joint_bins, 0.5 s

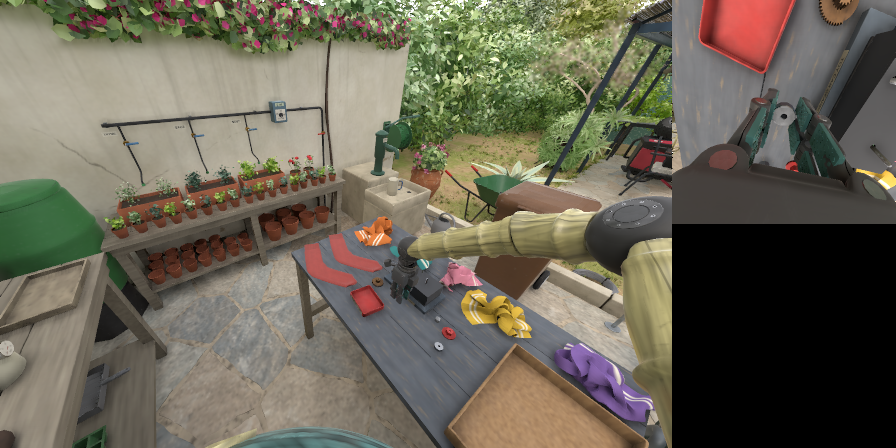R joints 108 -8 45 82 122 49 -3, 721 212 94, -1 0 -100, 95 -31 -1, 25. Torso joints 743. Base. Camera 120 54 810, 65 51 -56, 62 -78 0

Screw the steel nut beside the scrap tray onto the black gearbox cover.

110 131 141 57 140 170 74 45 128 128 128 128
